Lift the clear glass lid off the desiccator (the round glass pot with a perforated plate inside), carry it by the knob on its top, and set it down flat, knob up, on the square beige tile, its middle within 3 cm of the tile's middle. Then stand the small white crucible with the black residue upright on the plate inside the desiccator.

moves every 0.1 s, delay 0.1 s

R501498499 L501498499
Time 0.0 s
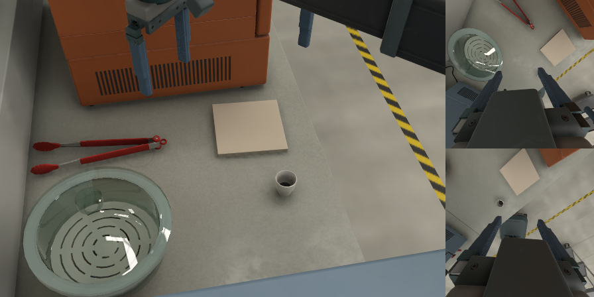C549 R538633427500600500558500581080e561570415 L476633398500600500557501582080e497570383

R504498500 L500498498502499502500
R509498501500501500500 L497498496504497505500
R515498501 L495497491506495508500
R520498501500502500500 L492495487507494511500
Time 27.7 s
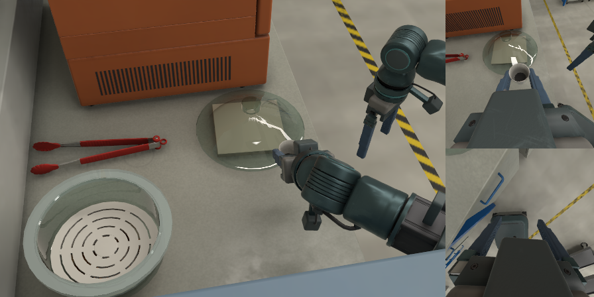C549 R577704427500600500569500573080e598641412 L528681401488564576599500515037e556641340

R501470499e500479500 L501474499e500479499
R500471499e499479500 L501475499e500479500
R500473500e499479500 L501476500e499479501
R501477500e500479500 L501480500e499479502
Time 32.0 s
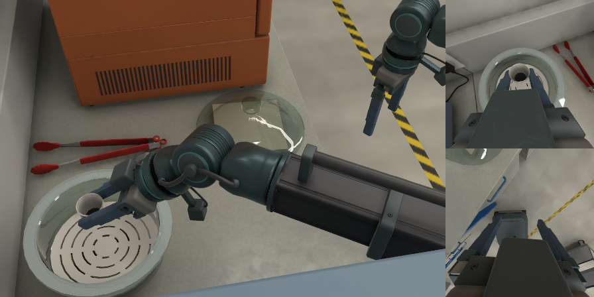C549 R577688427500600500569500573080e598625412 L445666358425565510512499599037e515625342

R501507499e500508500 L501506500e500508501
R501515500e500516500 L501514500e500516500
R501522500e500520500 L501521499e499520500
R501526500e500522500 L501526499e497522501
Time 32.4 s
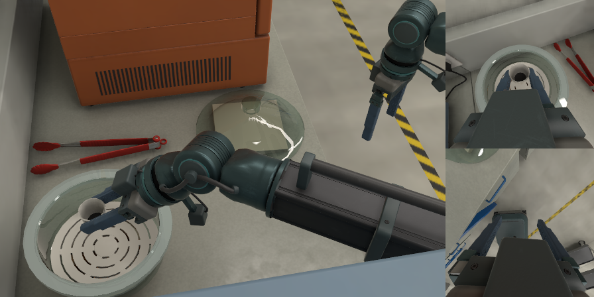C549 R577693427500600500569500573080e598629412 L445671359425565510512499599037e515629342

R501526499e500522500 L501525499e497522501
R501527499e500522500 L501525500e498522501
R501527499e500521500 L501523500500500502500e499521501
R501524500e499522500 L501520500e501522500
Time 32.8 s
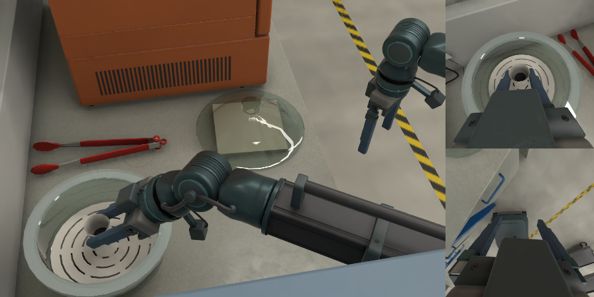C549 R577703426500600500569500573080e598639412 L445682358426567509512500599037e515639342

R501518500e499520500 L501514499e503520499
R501509500 L501506499e502510499
hold
hold
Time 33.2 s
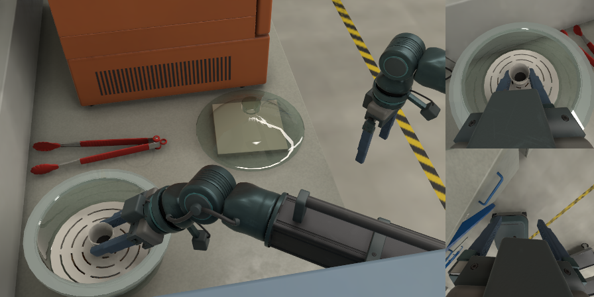C549 R577709427500600500569500573080e598647412 L446687358424565509512500599037e516647342

hold
hold
L500499500500500500537
hold
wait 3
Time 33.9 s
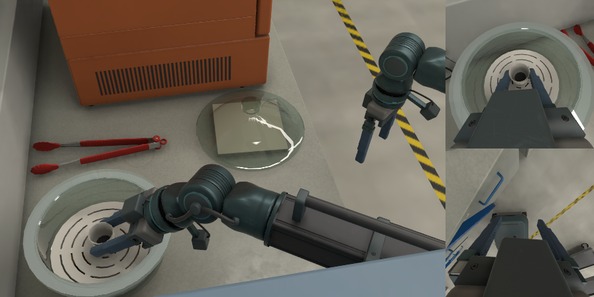C549 R577709427500600500569500573080e598646412 L446687358424565509512500599047e516646342

hold
hold
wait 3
R501497499 L501497499
R501492499e500493500 L501492499e500493500
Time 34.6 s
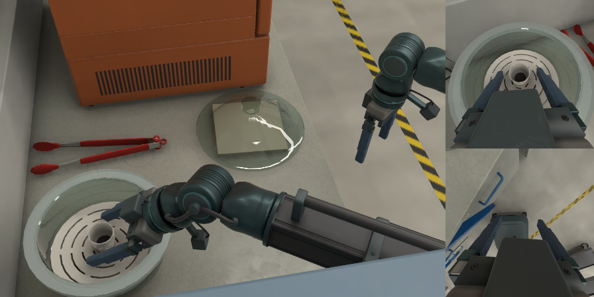C549 R577709427500600500569500573080e598646412 L445687358425565509512500599074e516646342

R501484500e499486500 L501484500e500486500
R501477500e499480501 L501477500e500480500
R501472500e499478500 L501472500e502478500
R501470500e499478500 L501470499e503478499
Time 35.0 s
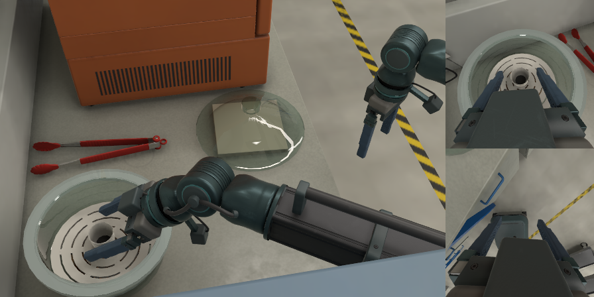C549 R577704427500600500569500573080e598641412 L445682358425565509512500599074e516641342

R501470500e499478500 L501471500500500499500e502478499
R500470499e499479500 L501473500e501479500
R500470499e499479500 L501474500e500479500
R501471500e500479500 L501475499e500479500
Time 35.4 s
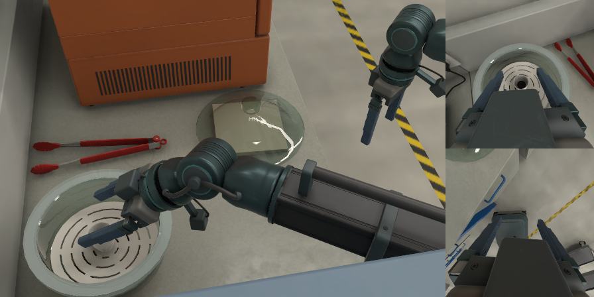C549 R577693427500600500569500573080e598631412 L445671359423564509512500599074e516631342

R502470500e500479500 L501474499e500479499
R501471499e500479500 L501474499e500479499
R501475499e499479500 L501478500e498479500
R501482500e499483500 L501485500e497483501
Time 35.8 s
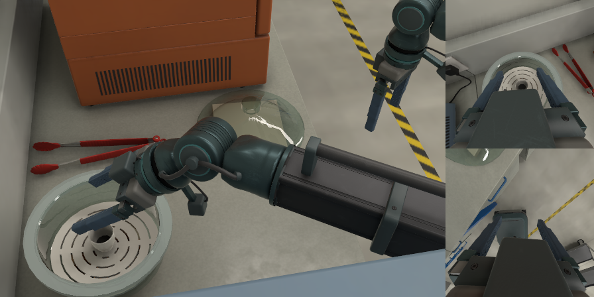C549 R577683427500600500569500573080e598621412 L445661358424564509512500599074e516621342

R501491500
L501498499
hold
hold
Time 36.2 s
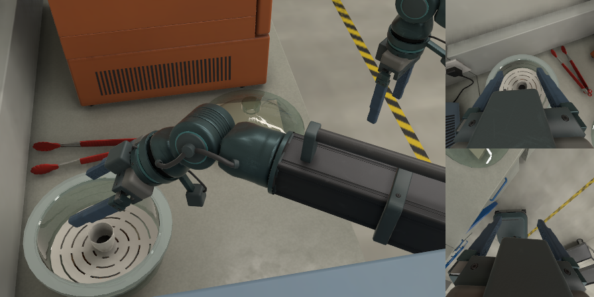C549 R577679427500600500569500573080e598616412 L445658358425565509512500599074e515616342

hold
hold
hold
hold
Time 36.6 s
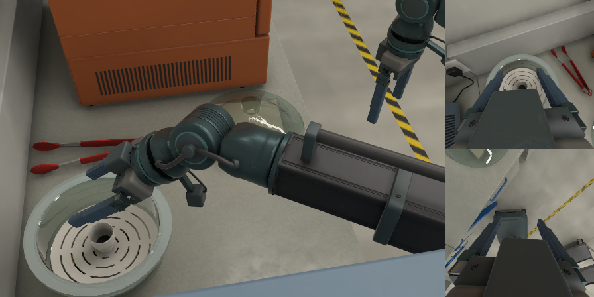C549 R577679427500600500569500573080e598616412 L445657358425565509512500599074e515616342

hold
hold
hold
hold
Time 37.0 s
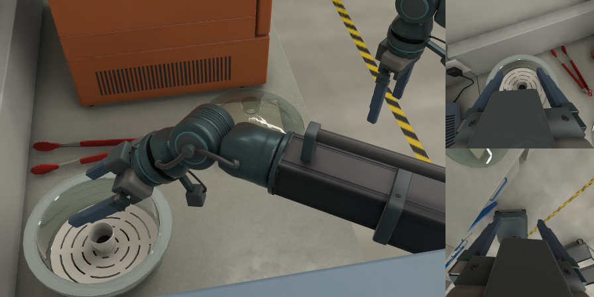C549 R577679427500600500569500573080e598616412 L445657358425565509512500599074e515616342

done
